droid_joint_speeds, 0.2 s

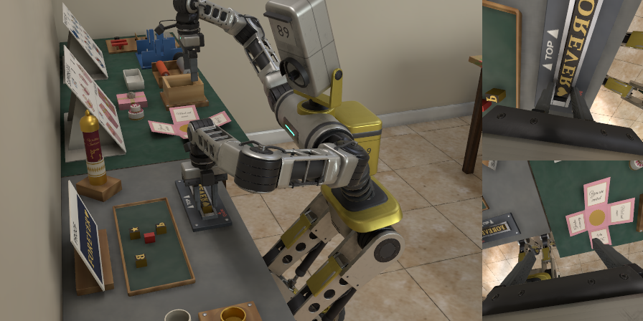R joints 166 60 -129 99 -52 115 -145, 319 -340 266, 0 0 -100, 0 -100 0, 110. L joints 109 28 -100 112 -74 83 -7, 367 65 36, 0 0 -100, -100 -2 0, 33. Torso joints 234. Base. Camera 590 1306 823, -22 -86 -46, -97 26 -2

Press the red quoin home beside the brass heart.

[0.00, 0.00, 0.00, 0.00, 0.00, 0.00, 0.00, 0.00, 0.00, 0.00, 0.00, 0.00, 0.00, 0.00, 0.00, 0.64, 0.000, 0.000, 0.000, 0.00]
